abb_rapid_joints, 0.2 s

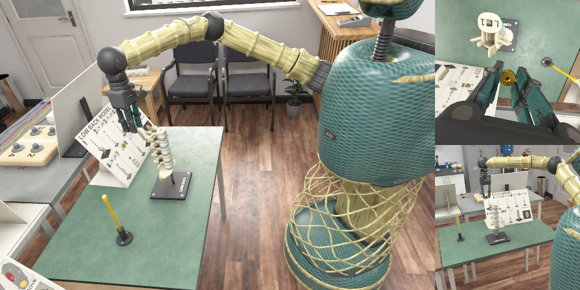R joints 121 32 63 73 117 90 -107, 884 -231 343, 0 0 -100, 63 77 0, 25. Torso joints 524. Base. Camera 885 669 860, -26 -76 -60, -92 38 -8
MoveAbsJ [121.4,32.3,63.2,72.5,117.4,90.3,-106.5], vmax, fine, tool0;
g_MoveTo 24.9;
Set_torso [524.1];
Set_base [0.0,0.0,0.0];

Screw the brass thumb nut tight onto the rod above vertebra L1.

MoveAbsJ [122.1,34.5,64.6,76.1,117.2,91.2,-113.7], vmax, fine, tool0;
g_MoveTo 12.9;
